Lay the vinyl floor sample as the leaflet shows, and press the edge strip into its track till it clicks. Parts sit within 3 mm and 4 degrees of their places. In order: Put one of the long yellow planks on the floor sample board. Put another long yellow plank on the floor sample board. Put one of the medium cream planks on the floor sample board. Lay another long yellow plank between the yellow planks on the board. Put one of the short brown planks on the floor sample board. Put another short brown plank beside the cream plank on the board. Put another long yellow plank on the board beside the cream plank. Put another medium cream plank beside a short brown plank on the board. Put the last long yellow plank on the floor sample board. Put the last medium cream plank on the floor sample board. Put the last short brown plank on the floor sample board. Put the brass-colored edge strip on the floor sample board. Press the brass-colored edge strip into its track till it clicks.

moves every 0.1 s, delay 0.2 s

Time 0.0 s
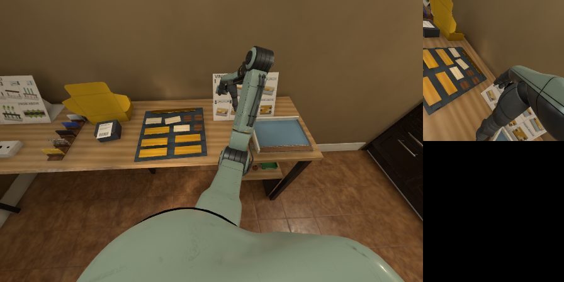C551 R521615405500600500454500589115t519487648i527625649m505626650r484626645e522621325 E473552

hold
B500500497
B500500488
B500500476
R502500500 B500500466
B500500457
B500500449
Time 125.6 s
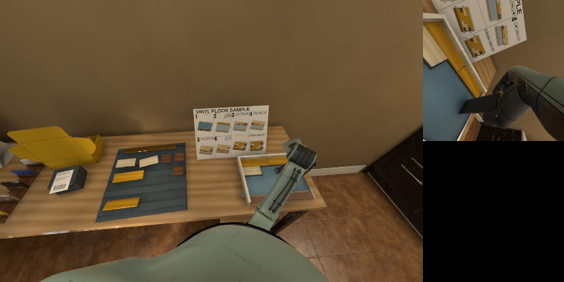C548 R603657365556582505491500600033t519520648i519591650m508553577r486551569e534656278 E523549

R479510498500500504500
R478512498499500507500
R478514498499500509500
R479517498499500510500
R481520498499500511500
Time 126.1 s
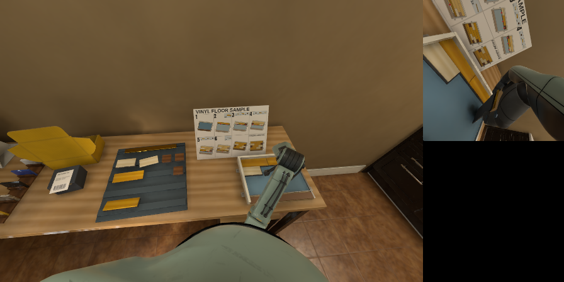C548 R591663364550587505491500600033t519520648i519591650m508553577r486551569e529659274 E523549

R483521498499500512500
R487522499499500512500
R490522499499500512500
R493521499499500511500
R496519500499500509500
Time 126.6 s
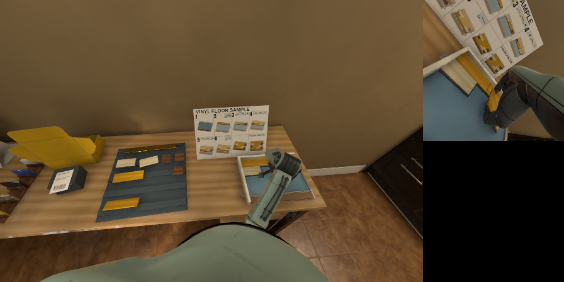C548 R581675363531595503491500600033t519520648i519591650m508553577r486551569e527660271 E523549

R498512500500500505500
hold
hold
hold
R500503500499499505500
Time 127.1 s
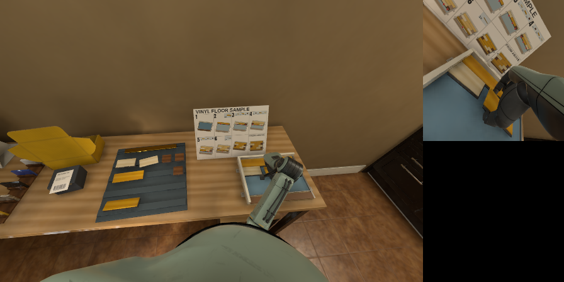C548 R579682363520598502491500600033t519520648i519591650m508553577r486551569e527660270 E523549

R500507500499499509500
R502509501499499511500
R501508501499499511500
R501506500499500508500
R501504500500500506500
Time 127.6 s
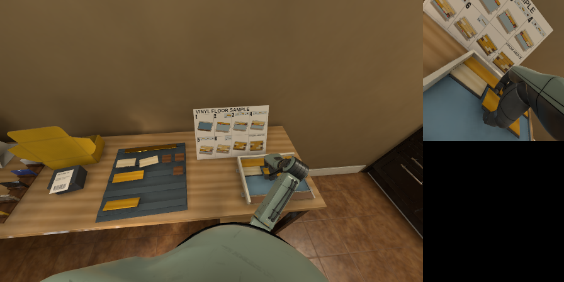C548 R579685363507600501489500599033t519520648i519591650m508553577r486551569e530659272 E523549

hold
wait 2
Rt500503500i501497500
Rt501500500i500499500
Rt500499500i500501500
hold
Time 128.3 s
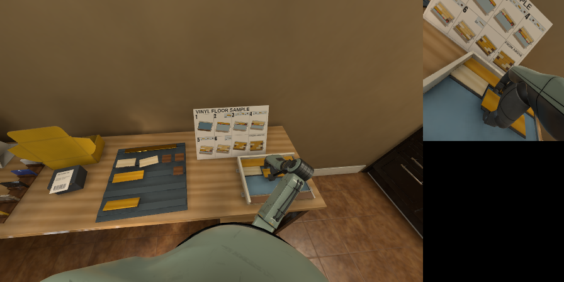C548 R579686363500600500489500599033t519520648i519591650m508553577r486551569e533658273 E523549

Rt500499500i500501500
Rt500498500i500503500m500500502r500499502
Rt500496500i500505500m500499506r500498506
Rt500498500m500499509r501498507
Rm500499508r501499507
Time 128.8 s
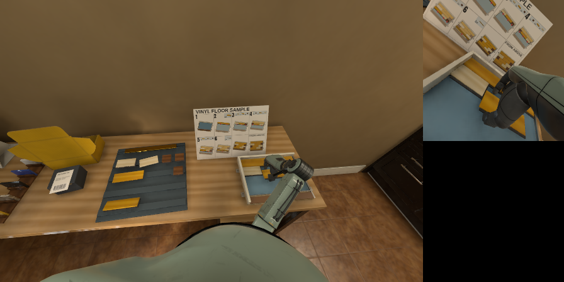C548 R579686363500600500489500599036t519518648i519593650m508553577r486551569e533658273 E523549

Rm500500506r500500505
hold
Rr500500502
R501499498503501500500m500500501
R502496496510501501500
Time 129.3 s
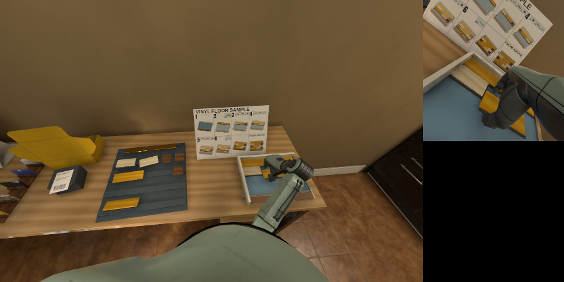C548 R579686363500600500489500599040t519516648i519597650m508552588r486549579e533658273 E523549

R509495495513501501500
R520495496512501501500
R529498500508500501500
R535500504504500501500
R529501505
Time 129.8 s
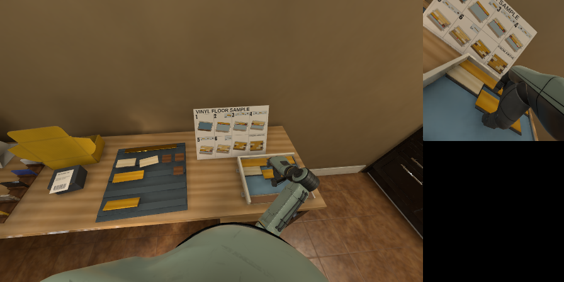C548 R583684362499599516491484598040t519516648i519597650m508552589r487549580e532660268 E523549

R514500502
R503499500500500499500
hold
hold
R501501507
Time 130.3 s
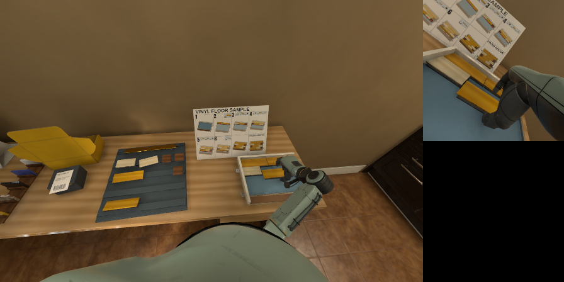C548 R594684363498598520491480598040t519516648i519597650m508552589r487549580e539657270 E523549

R502500514
R498500517
R492499517
R490500515
R491500512
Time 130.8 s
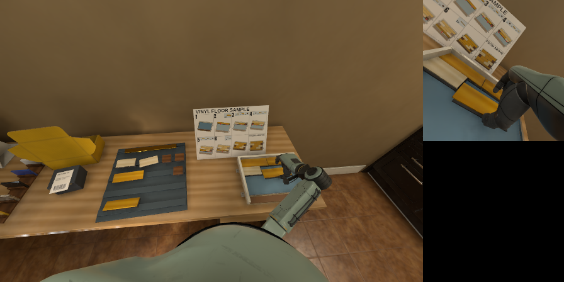C548 R594684368498598520491480598040t519516648i519597650m508552589r487549580e540656273 E523549

R495500507
hold
Rt501502501
hold
R500499500t502500501i500502500
